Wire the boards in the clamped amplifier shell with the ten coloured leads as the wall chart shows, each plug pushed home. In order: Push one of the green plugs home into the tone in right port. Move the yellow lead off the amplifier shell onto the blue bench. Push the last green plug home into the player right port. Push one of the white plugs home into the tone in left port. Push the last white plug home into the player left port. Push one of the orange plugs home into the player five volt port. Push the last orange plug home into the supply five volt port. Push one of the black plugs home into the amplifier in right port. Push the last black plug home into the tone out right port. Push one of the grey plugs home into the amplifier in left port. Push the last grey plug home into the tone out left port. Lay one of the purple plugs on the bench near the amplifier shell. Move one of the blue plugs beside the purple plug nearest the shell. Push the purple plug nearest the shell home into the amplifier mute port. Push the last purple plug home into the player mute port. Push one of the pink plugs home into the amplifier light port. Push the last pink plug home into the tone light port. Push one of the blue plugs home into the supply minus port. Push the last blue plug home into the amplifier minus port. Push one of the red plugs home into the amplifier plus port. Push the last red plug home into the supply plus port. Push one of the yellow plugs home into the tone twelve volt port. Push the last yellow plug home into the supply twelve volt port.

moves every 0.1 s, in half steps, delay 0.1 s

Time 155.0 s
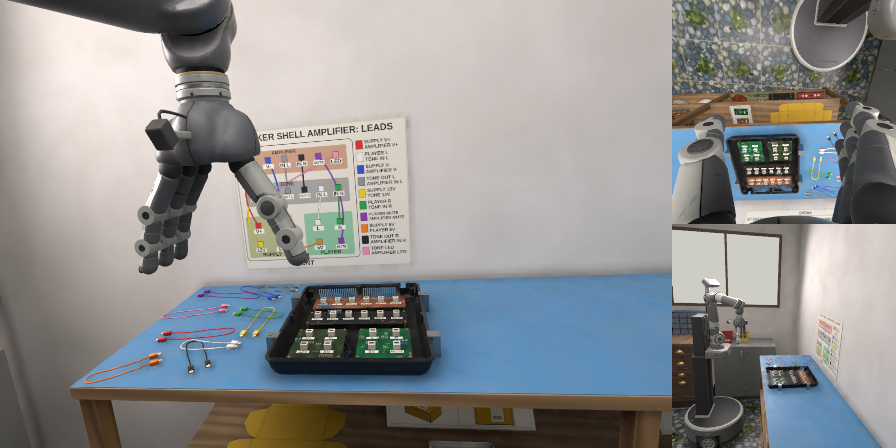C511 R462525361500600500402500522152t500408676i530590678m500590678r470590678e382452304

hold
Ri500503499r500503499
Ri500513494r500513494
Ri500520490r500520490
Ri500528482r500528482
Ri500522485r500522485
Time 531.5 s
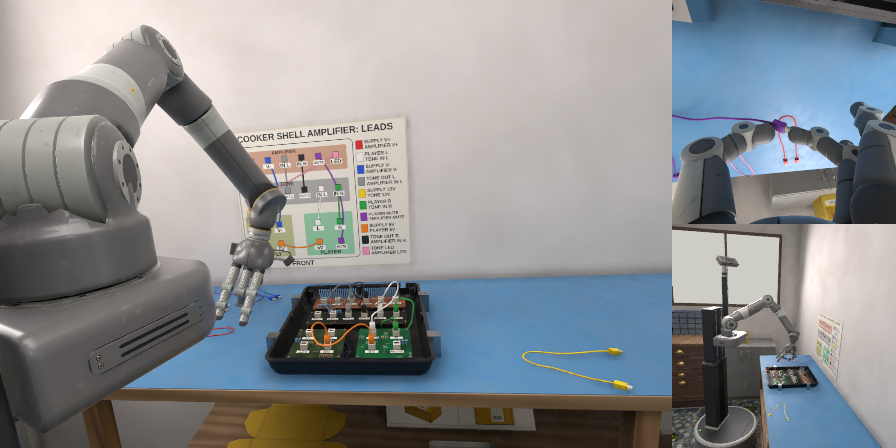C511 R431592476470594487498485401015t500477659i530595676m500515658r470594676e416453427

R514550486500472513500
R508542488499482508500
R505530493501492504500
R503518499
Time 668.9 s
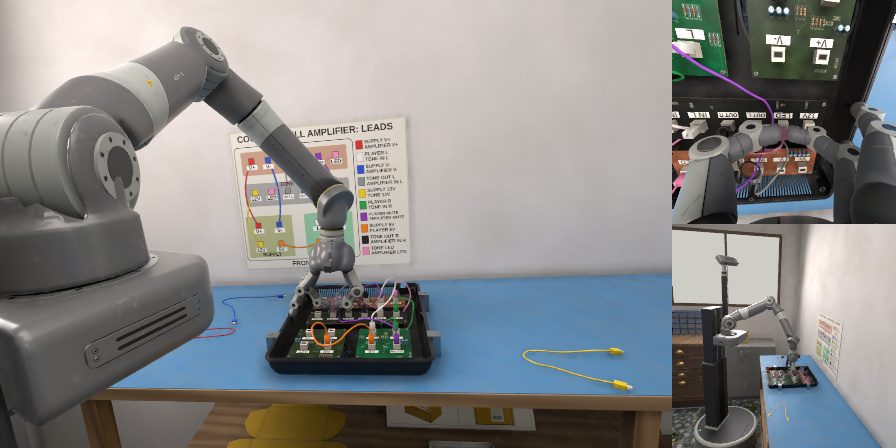C511 R488594470492600502401492513004t500485658i530595676m500513660r470595676e436455430

R496510499
R500498500499500502500m500473482
R500496500501500504500t500513492i500507496m500480487r500508497
R500496500502500507500t500504497i500517491m500493495r500519490
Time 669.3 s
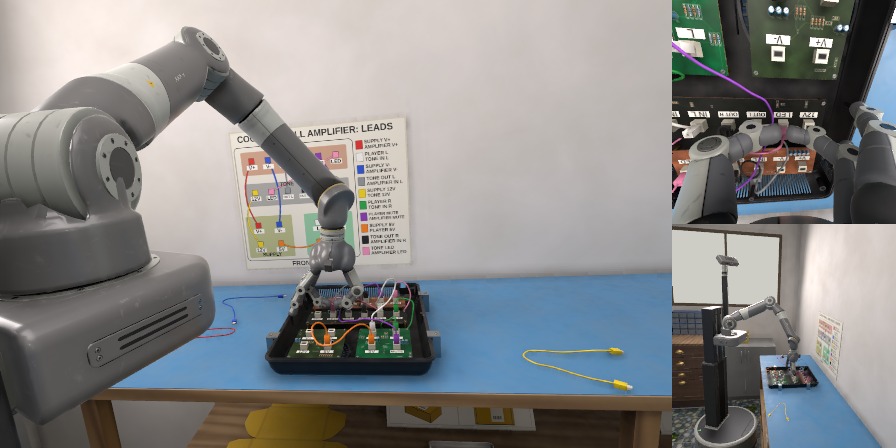C511 R488593470491600502401491513004t500485659i530595676m500512661r470595676e436454430

R499494502t500497499i500523487m500503499r500523486
R498494506t500496499i500520487m500505499r500519487
R497494508497498497500t500495500i500514489m500506500r500514489
R499496508498498493500i500509492m500504501
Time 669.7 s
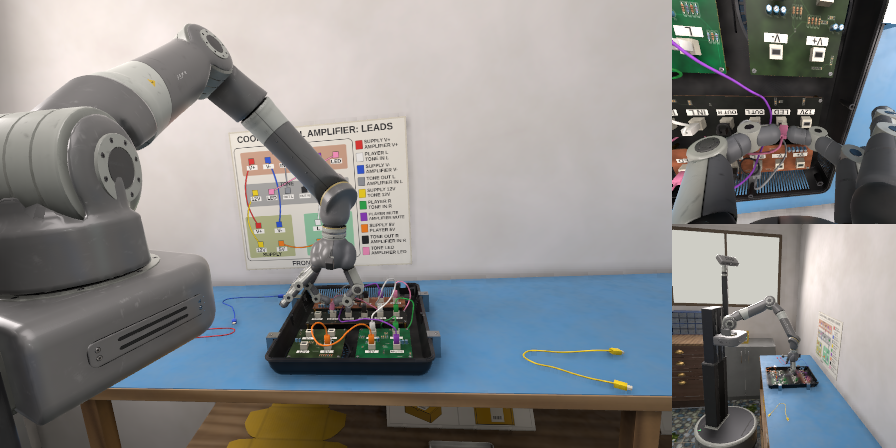C511 R487592471489599502402488513007t500483658i530616664m500514659r470616664e438454429

Rt500499500m500501500
R500502500499500497500
Rr500501499
Rt500505500m500496500
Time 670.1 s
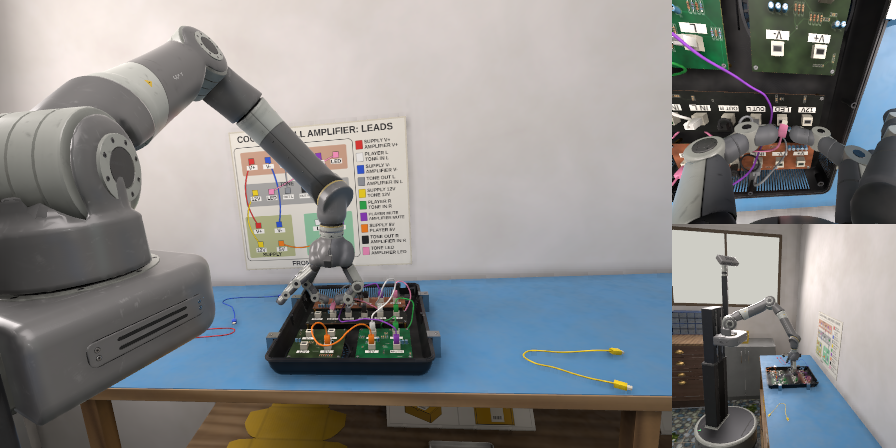C511 R487592472492600501401492512013t500481658i530624657m500517660r470624657e435454430

Rm500495500
Rt500505500
Rt500504500m500495500
Rt500503500m500495500
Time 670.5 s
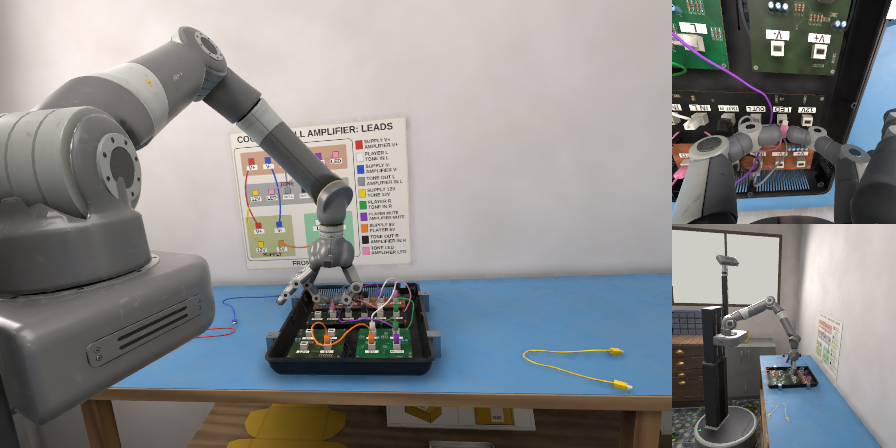C511 R487592472492600501401492512004t500485658i530625657m500513660r470624657e435454430

Rt500504500m500495500
Rt500504500m500496500
R500504500t500499500m500499500
R500508500t500501499i500496503m500496498r500497503
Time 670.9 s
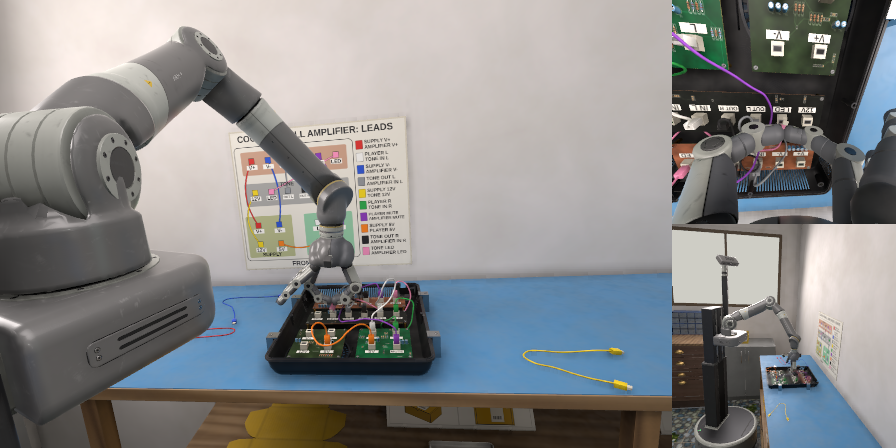C511 R487592472492600501401492512000t500488658i530625657m500509661r470624657e435454430

R500510500t500502499i500494505r500495504
R500510500t500505497m500492496r500494505
R498510499t500511494i500495504m500484490r500493506
R498510499t500516490i500493505m500476483r500493506
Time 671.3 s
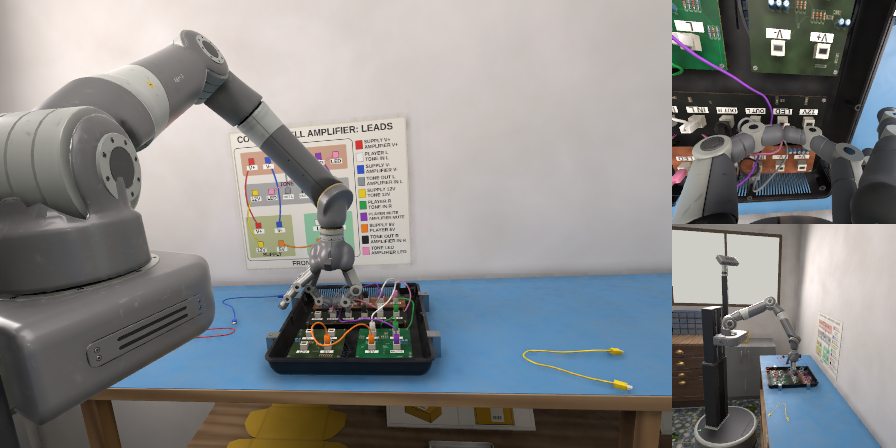C511 R487594472493600501401493512000t500488658i530619661m500507660r470620661e435455430

R498510499t500516490i500492506m500476482r500492506
R498512499i500492505m500476482r500492506
R498512499i500492505r500492505
Ri500492505m500475482r500492505
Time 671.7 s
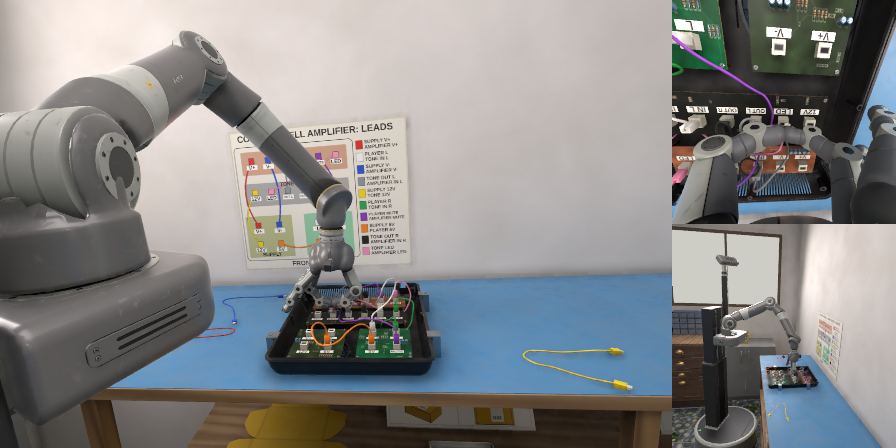C511 R488594472494600501401493512000t500490657i530611667m500507659r470611668e435456430

Ri500493504r500492505
Ri500493504r500492504
Ri500493504r500493504
Rr500494503
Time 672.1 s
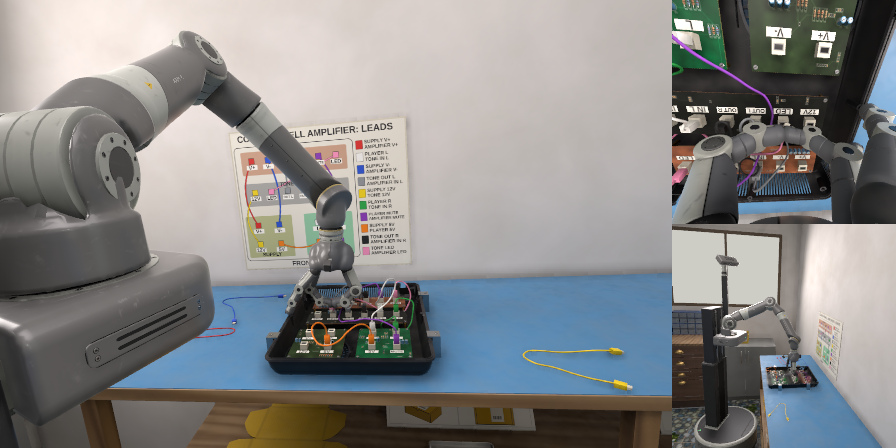C511 R487594472493600501401493512000t500490657i530604671m500507659r470604672e435456430

Ri500494503r500493503
R498510499i500493504r500494503
R498506499r500494503
R498498499i500494503r500493503
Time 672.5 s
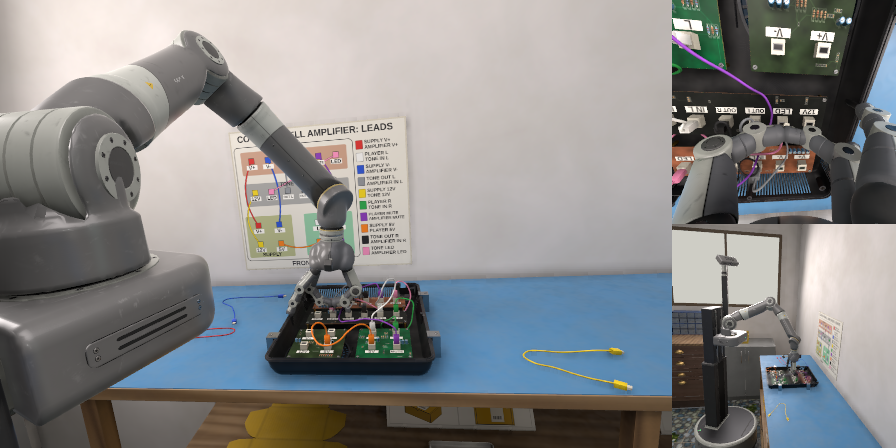C511 R487594472492600501401492512000t500490657i530600673m500507659r470601673e436456430

R500490500
R501482504
R501474509501500498500
R504472514
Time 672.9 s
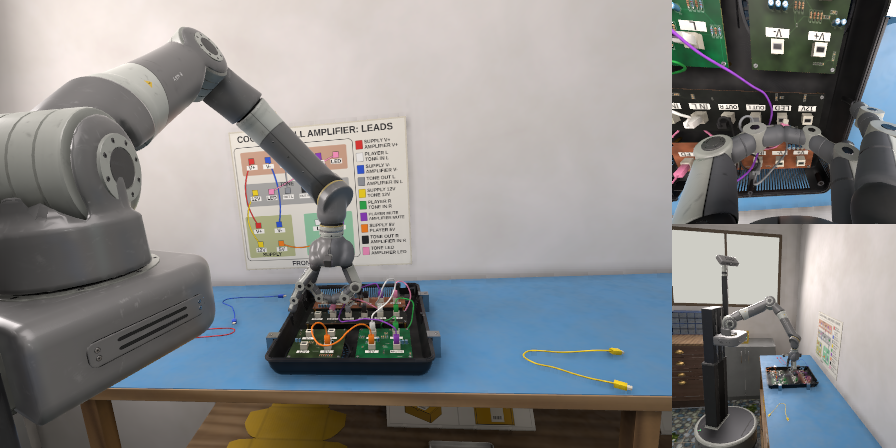C511 R487591473492600501401492512000t500490657i530595676m500506659r470595676e435454430

R504476518
R503482520m500476483
R502486520t500512492i500493503m500480486r500494503
R502492513t500508494i500491504m500486490r500491503
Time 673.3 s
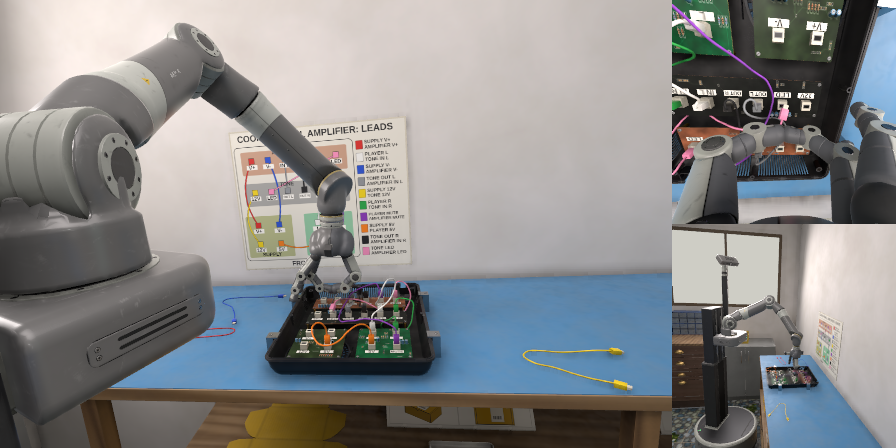C511 R488586477493600501401493512000t500490657i530595676m500506659r470595676e434453429

R501496509t500504496i500491503m500491494r500491503
R501498504t500500499i500491503m500498498r500491503
Rt500497500i500499500m500502500r500500501
Ri500511496r500511496
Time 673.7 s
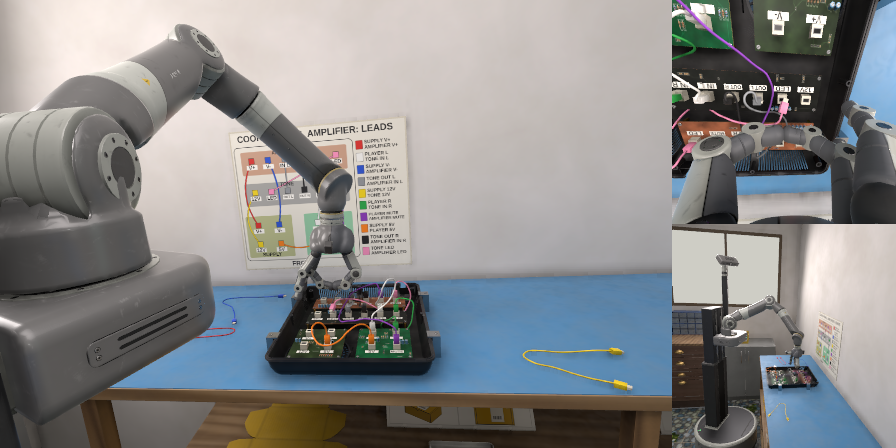C511 R488585478493600501401493512000t500488657i530584680m500507659r470584680e434453429

Ri500518493r500518493
Ri500516493r500517492
R502500501496506501500t500498500i500515492m500502500r500514492
R502500501490514505500t500493501i500516490m500509501r500516490
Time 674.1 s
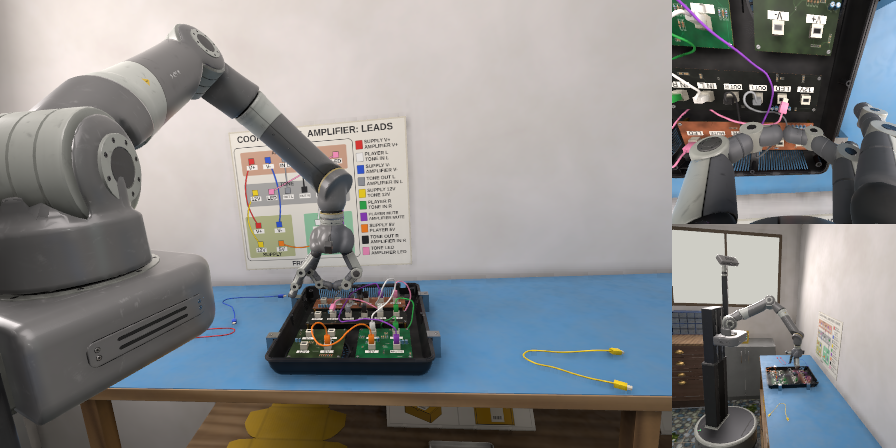C511 R488585478493600501401493513000t500486657i530600674m500509659r470602673e434453429

R504502501483526511500t500489501i500519487m500514501r500516489
R508502501479540518500i500518487r500514490
R510502501474548525500i500510492r500510492
R510502501475552529500i500505495r500507495
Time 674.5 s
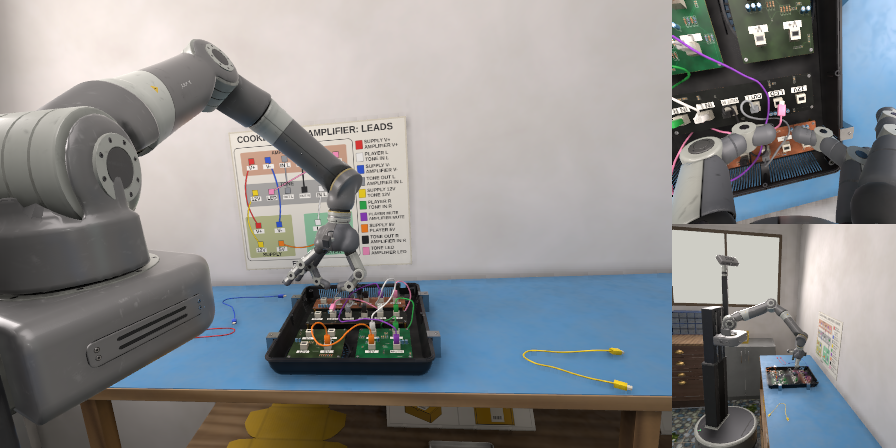C511 R489585478484598492406488533019t500478658i530619661m500520660r470617663e439459432

R511504500479552531500t500499500m500501500r500505496
R511504498481550529500m500499500
R509502499487540525500t500501500i500501500
R504502499494526517500i500500501r500502498
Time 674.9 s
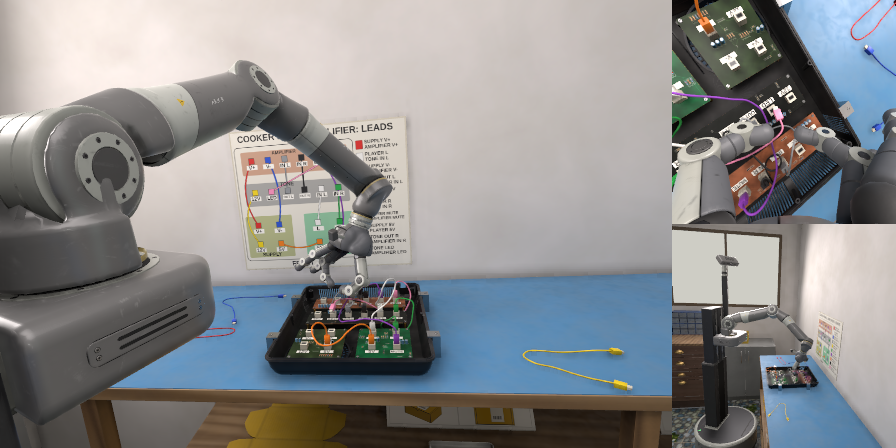C511 R491586478457589486433479572024t500475658i530624657m500522660r470623659e458470432

R500500500497514509500i500500501m500499500
hold
R500500500
hold
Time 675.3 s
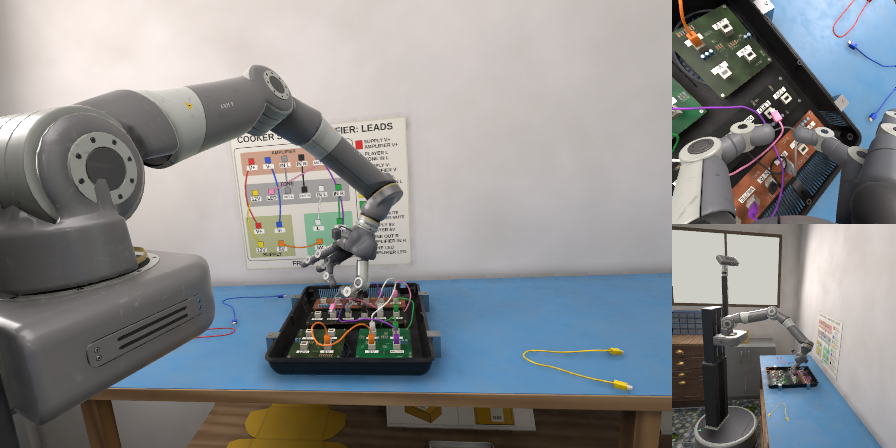C511 R491586478450586488442477578022t500476657i530624657m500521660r470623659e464472430

Rt500502500m500498500r500502498
R496504499503500497500t500501500m500497499r500501499
R493508495507502492500i500501499m500498500r500502498
R487514489511504487500t500502499m500496498r500502498
R484520484513504481500t500501500m500500501
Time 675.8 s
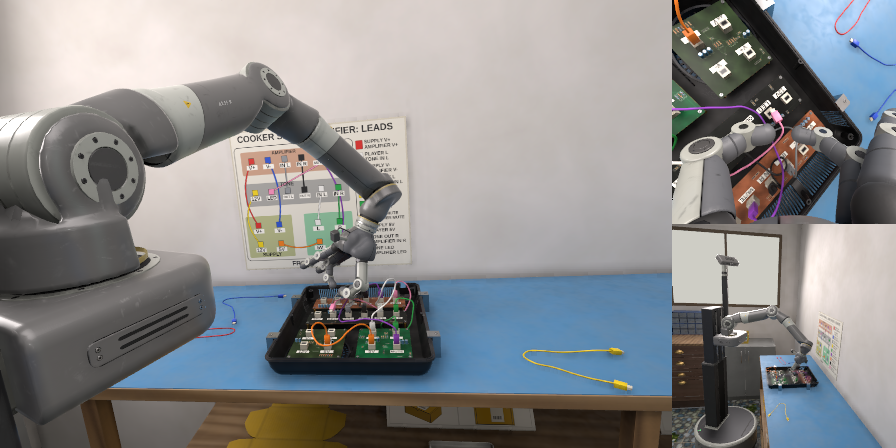C511 R490587478453588491441476577019t500477658i530624658m500519660r470622660e461470431

R486522486510502482500r500504496
R491520490507502487500i500502498m500502501
R496516494
R499508497501500498500
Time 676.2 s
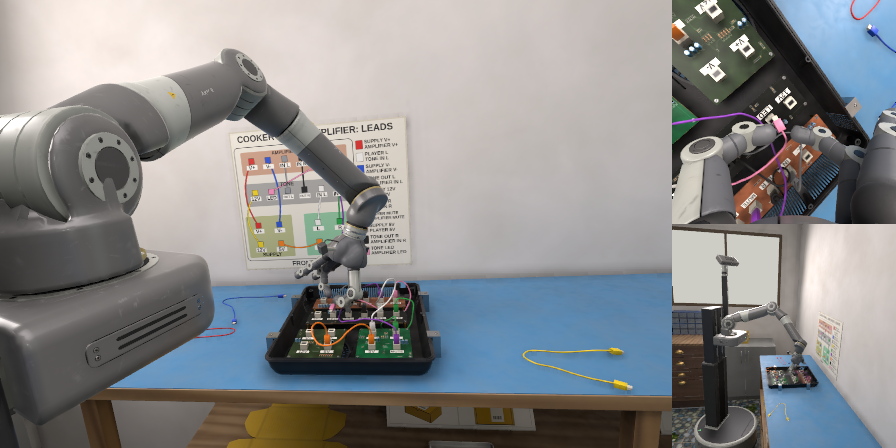C511 R487592475463593499441477577018t500478658i530623658m500519660r470622660e452464431

R499504497r500503497
hold
hold
Rt500501501
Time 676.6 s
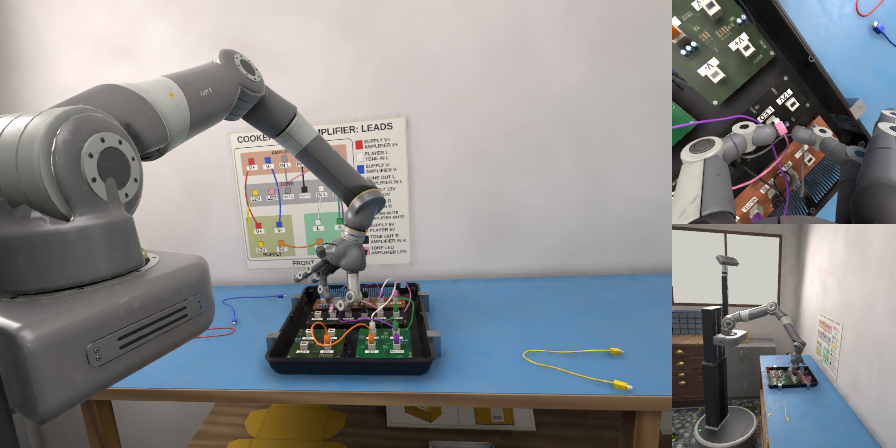C511 R487593475463593499440477577018t500478658i530623659m500519660r470621660e451464432

Rr500503497
R500502500
R500504500
R501508498r500503497
R501512498497498501500
R499512497r500503497
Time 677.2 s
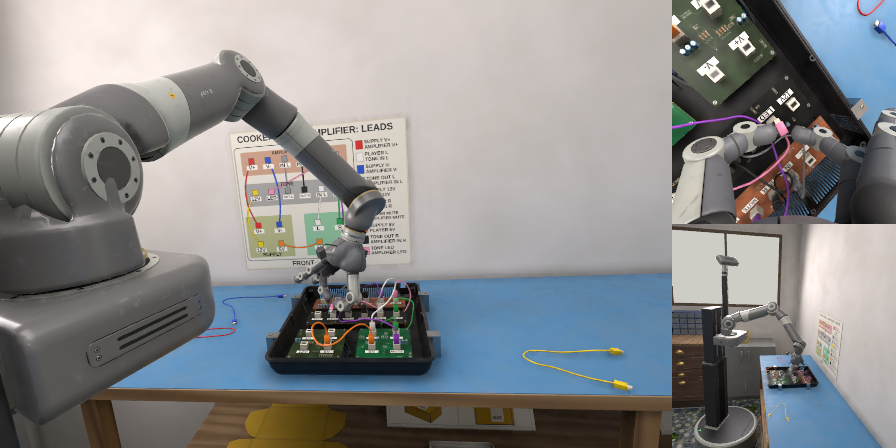C511 R487594475463593499440477577017t500479658i530623659m500519660r470619662e451465432

R498508499r500503497
R500504500t500499500r500506494
Rt500499499
R500500500
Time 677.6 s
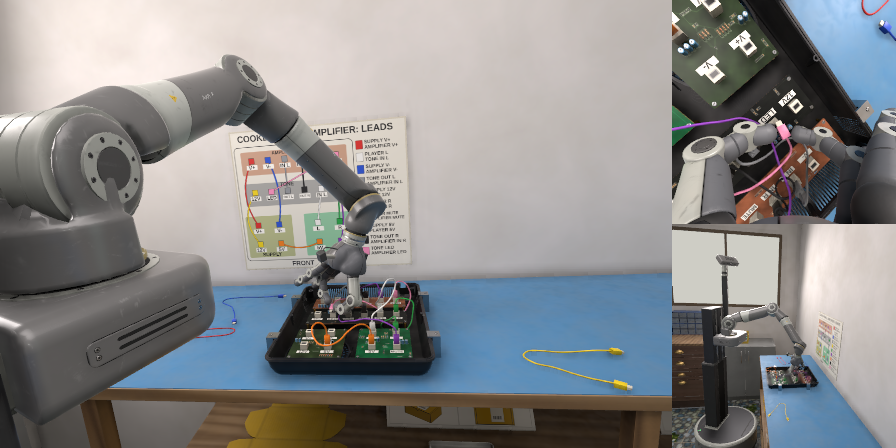C511 R487596474463593498440478577017t500479658i530623659m500519660r470618663e452467432

Rt500503500i500502498m500497500
Rt500505500m500495500
Rm500495500
Rt500504500m500495500
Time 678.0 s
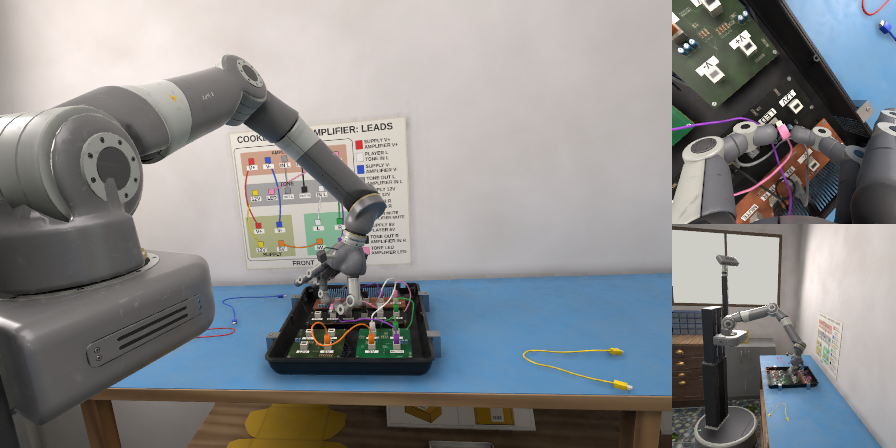C511 R487596474463593498440478577016t500479658i530623659m500518660r470619662e452467432

Rt500504500m500495500
Rm500495500
Rt500504500m500495500
Rt500500499m500498499
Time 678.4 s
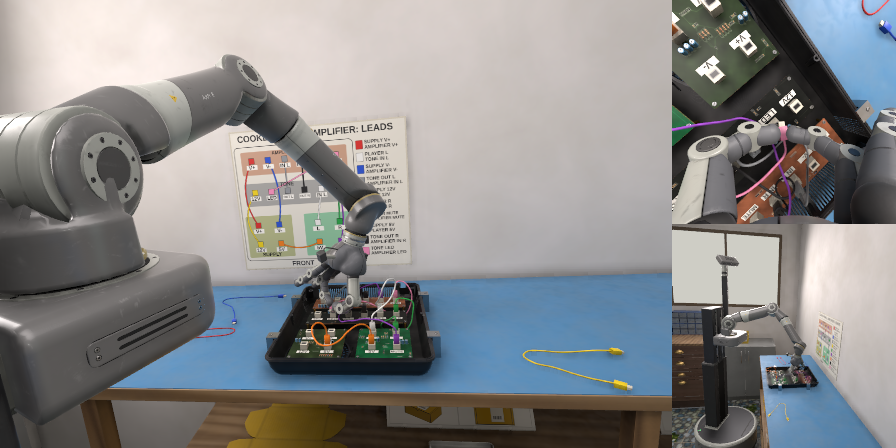C511 R487596474463593498440478577006t500484658i530622659m500512661r470619662e452467432

Rt500503497i500501499m500494496r500504496
Rt500506496i500497503m500490494r500499500
Rt500507496i500493506m500489494r500496503
Ri500491507r500495504
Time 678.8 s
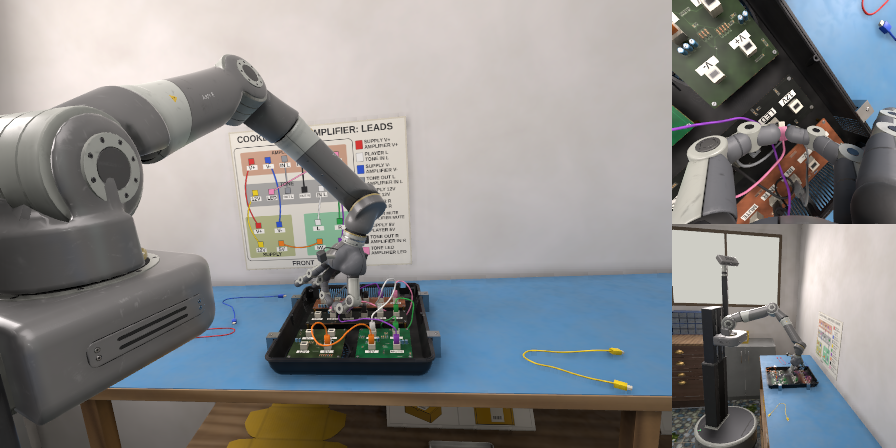C511 R487596474463593498440478577005t500483658i530621660m500512661r470618663e452466432

Ri500491507r500496503
Ri500493505r500498502
Ri500495503r500498502
R500498500
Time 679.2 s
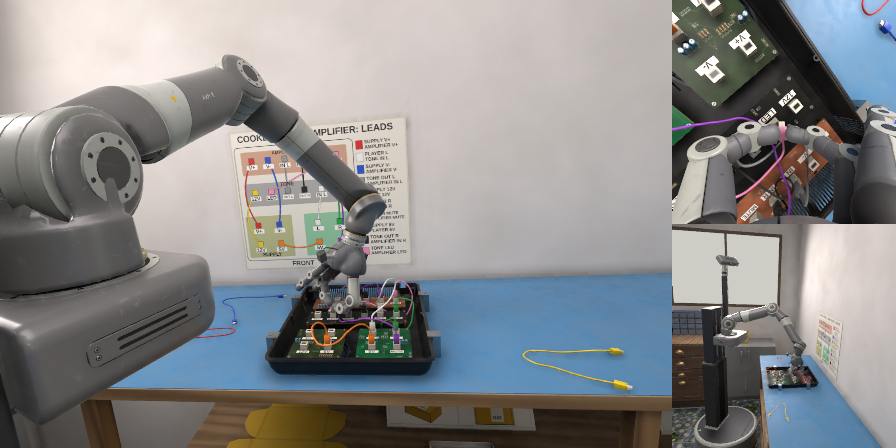C511 R487596474463593498440478577005t500483659i530611668m500511661r470610669e452467432

R500496500i500497502r500498501
R500488500i500494503r500497502
R500480500r500496503
R500472500
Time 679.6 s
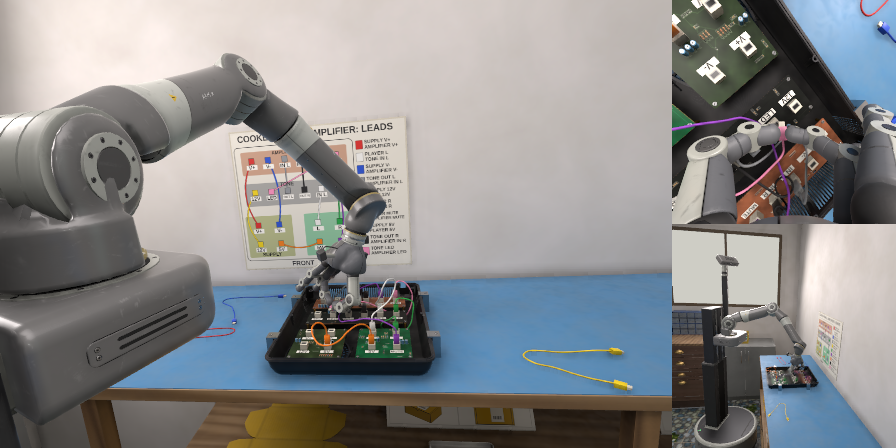C511 R487594475463593498440478577005t500483659i530606671m500511661r470608670e452466432

R500468500i500495502r500499500
R500472500i500494503r500502498
R501482498
R500490500i500495502
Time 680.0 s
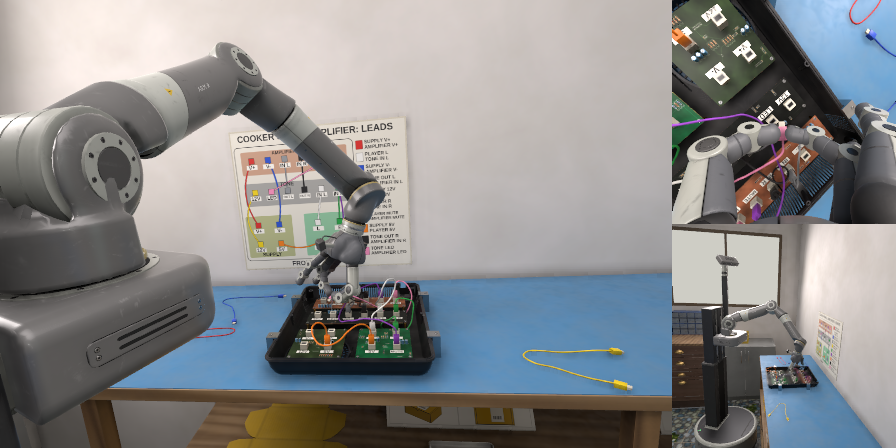C511 R487588475463593498440478577005t500483659i530599674m500511661r470602674e451461431

hold
hold
hold
R494502498
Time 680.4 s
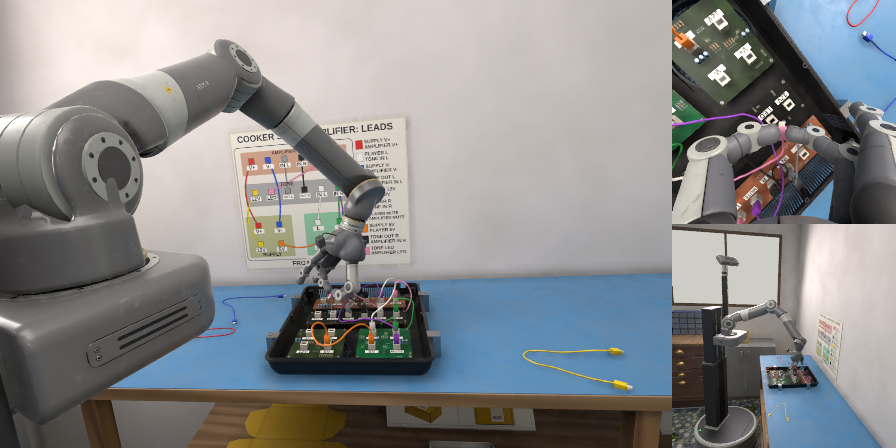C511 R487587475463593498440478577005t500483659i530594676m500511661r470602674e451461430

R488504498501500496500
R477506498505500493500
R469510498506500494500
R470514496506500494500
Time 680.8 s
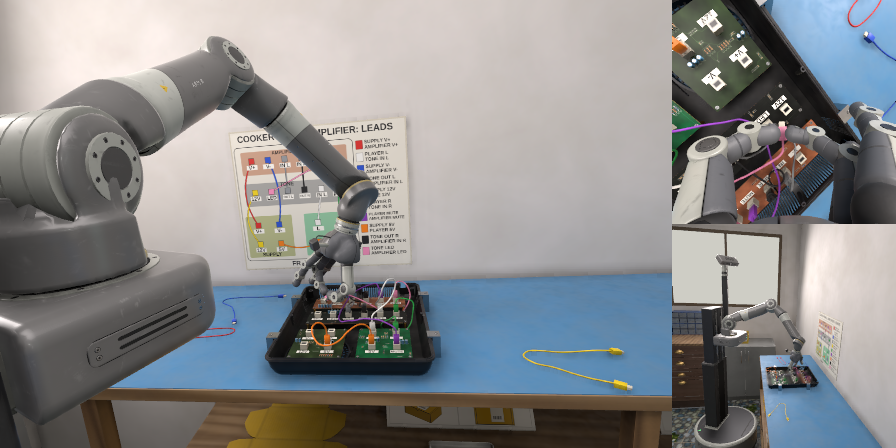C511 R483588474466594500439478576005t500483659i530594676m500511661r470602674e447459430

R475516498505500493500
R484520498
R492522499503500499500
R498518499
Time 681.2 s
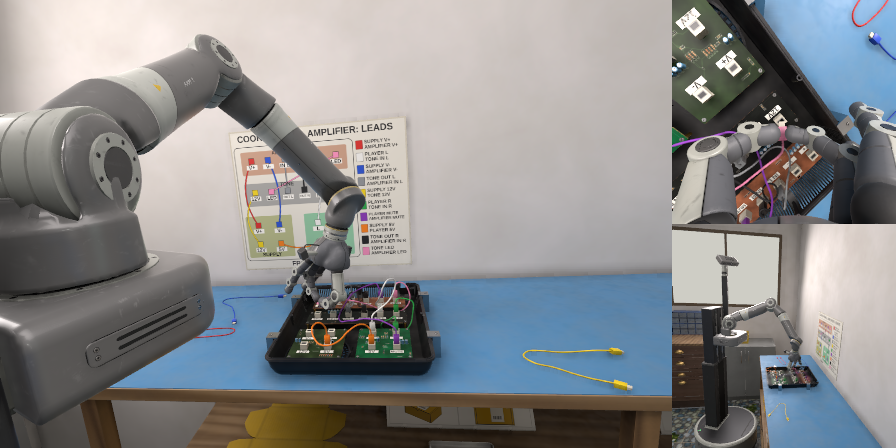C511 R479592474469595503438478576005t500483659i530594676m500511660r470601674e442458431

R501512498
R498508499
R500506500
hold
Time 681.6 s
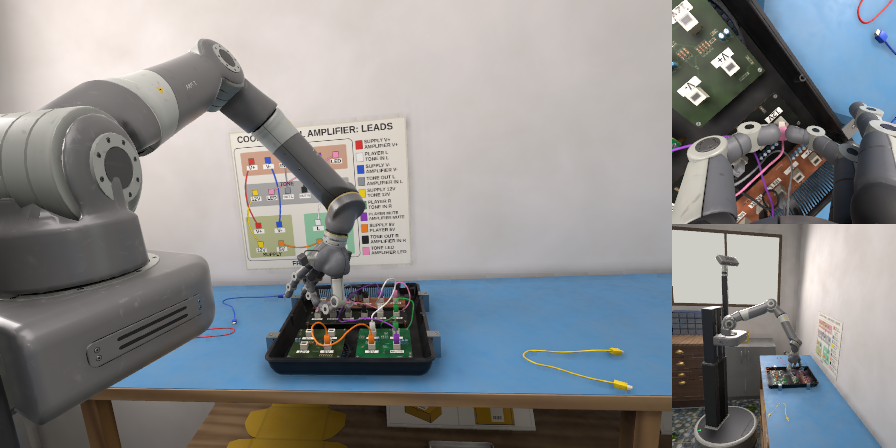C511 R478595474469595504438477575005t500483659i530594676m500511660r470601674e442459431

Rt500506497m500492496r500505497
Rt500502499m500497499r500502499
R498500499t500499500m500501500r500501500
Rt500497500m500502500r500499500
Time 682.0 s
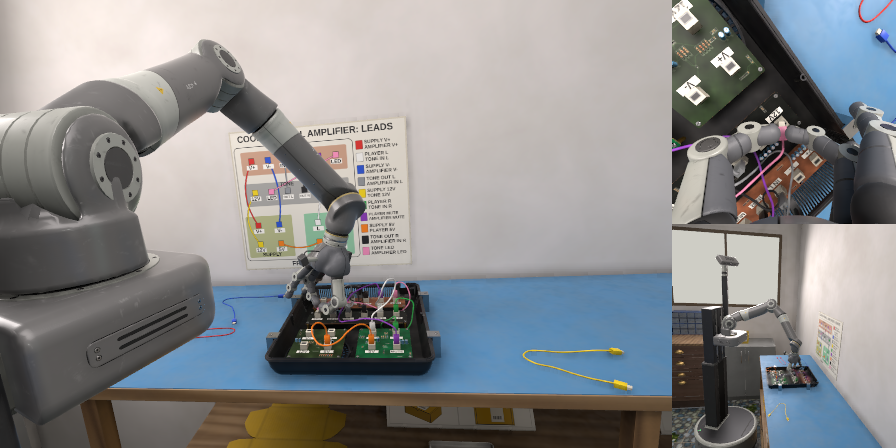C511 R479595474469595504439477575005t500483659i530594676m500511661r470603674e442460431

R500500500t500496500m500504500
Rt500497500i500510495m500505500r500508495
Rt500499500i500517491r500515490
Rt500500499i500517491r500518487
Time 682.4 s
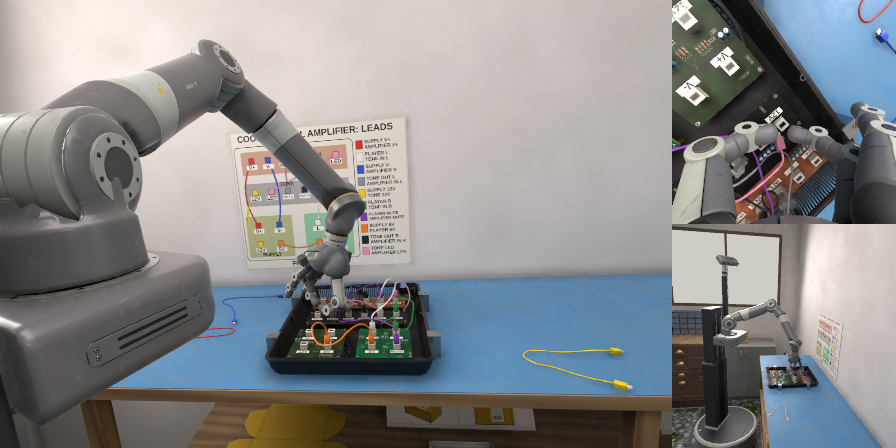C511 R478595474469595504438477575012t500480659i530598674m500515661r470605672e442460431

Ri500516490r500514489
Ri500514490r500510492
Ri500512491r500506495
R502498501
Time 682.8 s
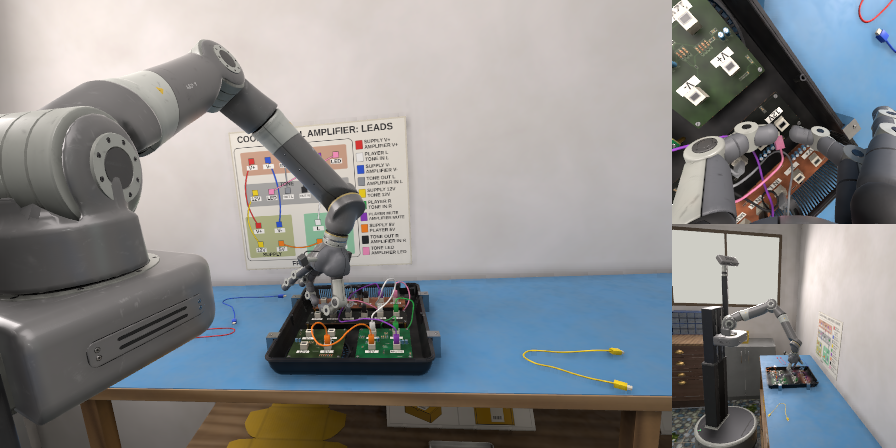C511 R478595474469595504439477575013t500481658i530619662m500517661r470622659e442460431

R505498504i500504496r500501499
R507496505r500502498
hold
R504498501
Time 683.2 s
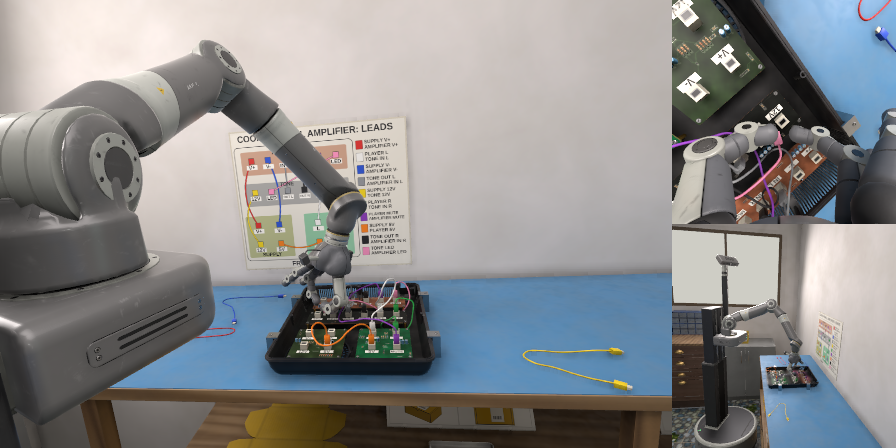C511 R479595474469595504439477576013t500481658i530624657m500517661r470623659e443460431

hold
R500500500
hold
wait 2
R500496500
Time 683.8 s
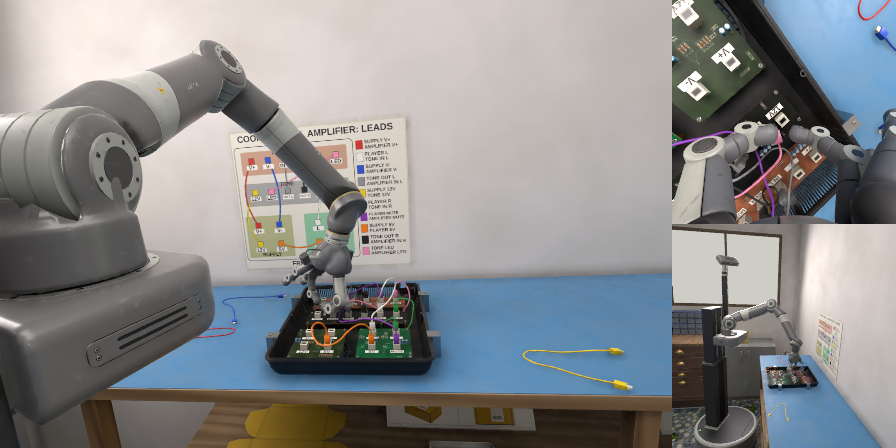C511 R480594474469595504439477575013t500481658i530624657m500517661r470623659e443460431

R502490501
R506484502
R509478505
R516476508
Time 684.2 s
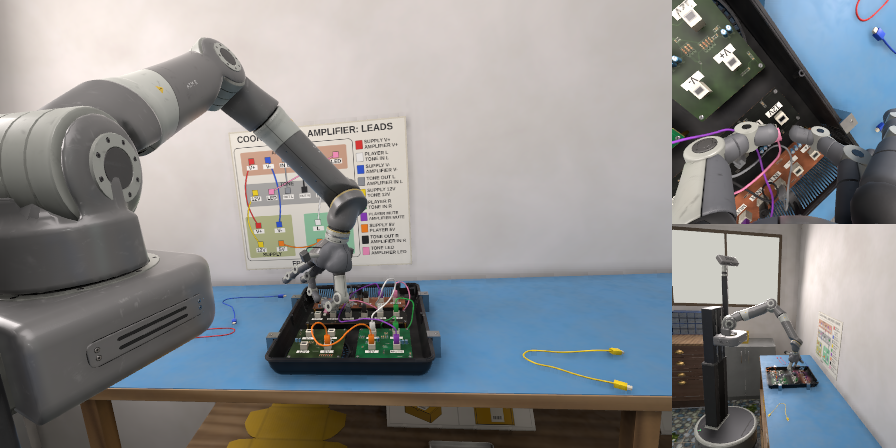C511 R480593475469595504438477575013t500481658i530624657m500517661r470623659e443459431

R520478509
R518486509
R511490506
R506496502
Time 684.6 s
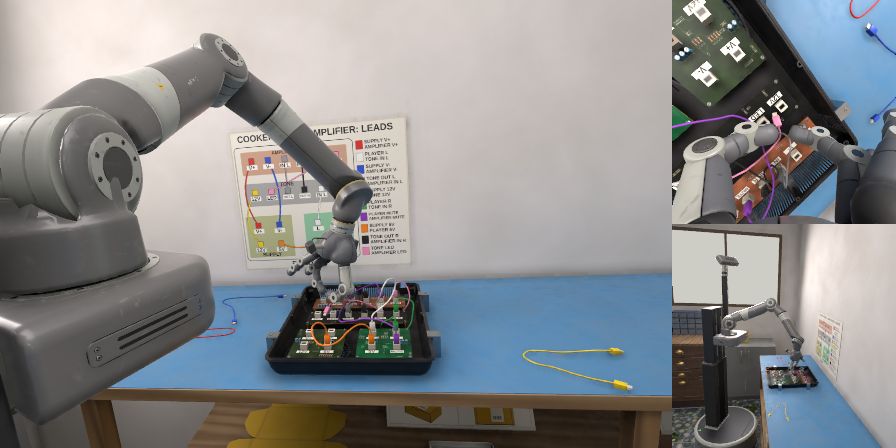C511 R484588477469595504439477575013t500481658i530624657m500517661r470623659e445458430

R502498501
hold
hold
R498504499501494492500t500499500m500501499
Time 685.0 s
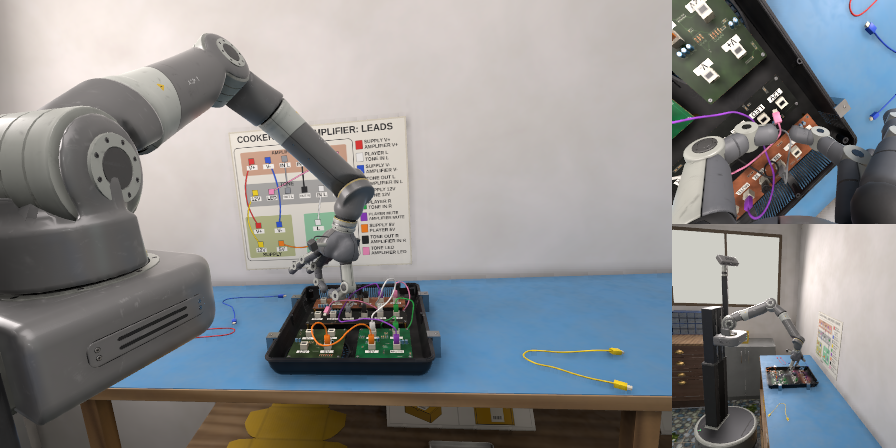C511 R484587477469595504439477575013t500481658i530624657m500517661r470623659e445458430

R497510497502488484500
R492516497502484477500
R492520497503482473500m500501500
R495522496503486480500
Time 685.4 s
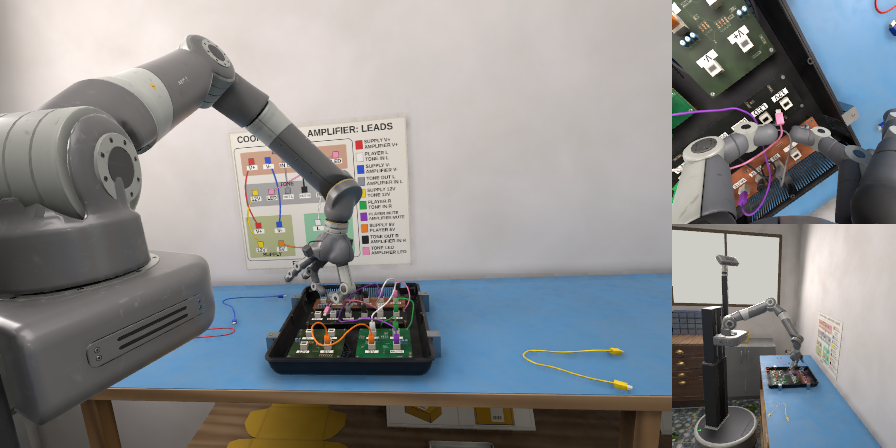C511 R484590477481598502429485569014t500480658i530624657m500517660r470623659e438457431

R497518497502492488500
R501516498
R500516500
R500512500
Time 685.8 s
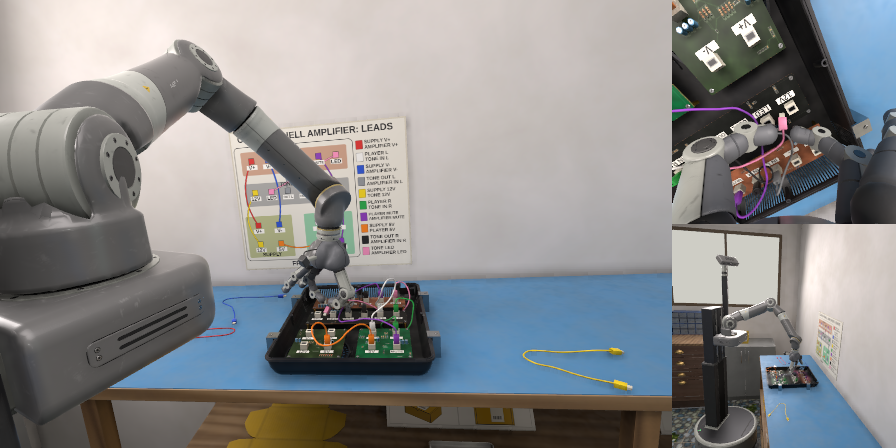C511 R484594476489599503424490565015t500480658i530624657m500518660r470623659e432459432

R500506500
hold
hold
R499504497
R499506497
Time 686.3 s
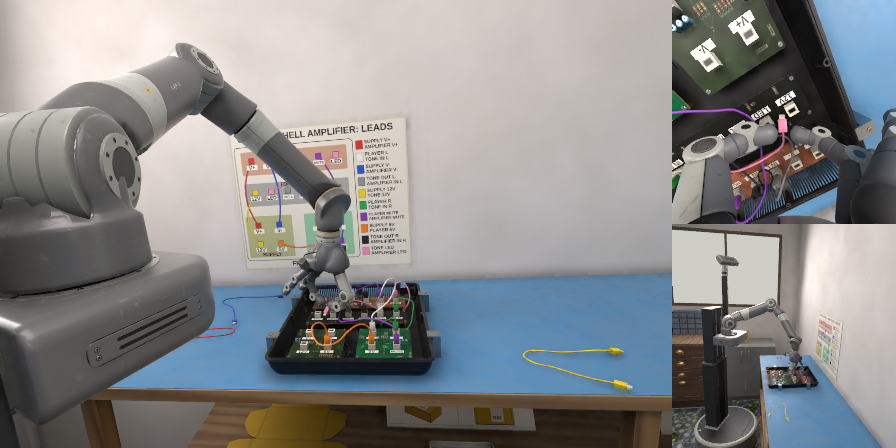C511 R484596476489599503424490565015t500480658i530624657m500518660r470623659e432460432

R499506497
R499506497
hold
hold
